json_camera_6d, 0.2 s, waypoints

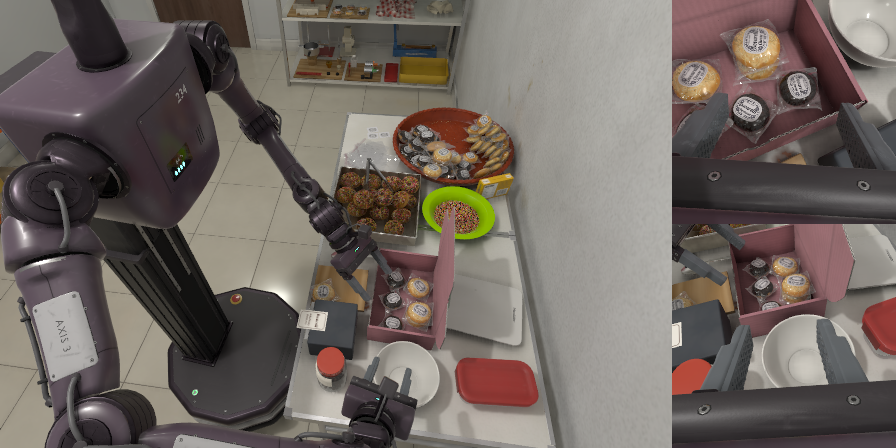R 101 270 724, 33 -29 90, 93 26 -26, 50. L 100 145 976, 59 77 24, -61 62 -50, 85. Base. Camera 971, -3 -64 -77
{"right": {"position": [0.101, 0.270, 0.724], "rotation": [0.158, -0.923, -0.351, 0.932, 0.257, -0.255], "gripper": 0.050}, "left": {"position": [0.100, 0.145, 0.976], "rotation": [0.528, -0.149, -0.836, -0.610, 0.618, -0.496], "gripper": 0.085}, "base": [0.000, 0.000, 0.000]}

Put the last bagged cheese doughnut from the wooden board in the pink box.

{"right": {"position": [0.102, 0.270, 0.724], "rotation": [0.159, -0.923, -0.351, 0.932, 0.258, -0.255], "gripper": 0.050}, "left": {"position": [0.057, 0.135, 0.989], "rotation": [0.451, -0.082, -0.889, -0.732, 0.535, -0.421], "gripper": 0.085}, "base": [0.000, 0.000, 0.000]}
